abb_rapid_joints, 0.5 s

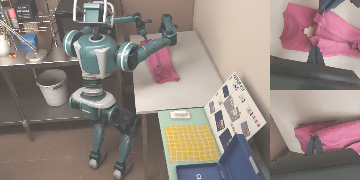R joints 96 30 -94 62 99 -73 83, 639 -173 927, 23 22 -95, -73 -60 -32, 7. L joints 92 6 -86 68 88 -77 11, 555 -68 928, 18 -25 -95, -78 -62 1, 4. Torso joints 313. Base. Camera -1215 -1012 1973, 68 41 -61, 49 -87 -5
T_ROB_R: MoveAbsJ [95.6,29.6,-93.5,62.4,98.5,-73.3,82.6], vmax, fine, tool0;
T_ROB_R: g_MoveTo 6.8;
T_ROB_L: MoveAbsJ [92.2,5.5,-86.0,67.7,87.6,-77.0,11.2], vmax, fine, tool0;
T_ROB_L: g_MoveTo 4.2;
Set_torso [312.7];
Set_base [0.0,0.0,0.0];

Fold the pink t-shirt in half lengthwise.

T_ROB_R: MoveAbsJ [92.9,24.5,-92.6,55.4,97.8,-65.5,80.4], vmax, fine, tool0;
T_ROB_R: g_MoveTo 6.5;
T_ROB_L: MoveAbsJ [90.7,6.5,-85.5,60.6,87.8,-75.7,2.7], vmax, fine, tool0;
T_ROB_L: g_MoveTo 0.0;
Set_torso [311.5];
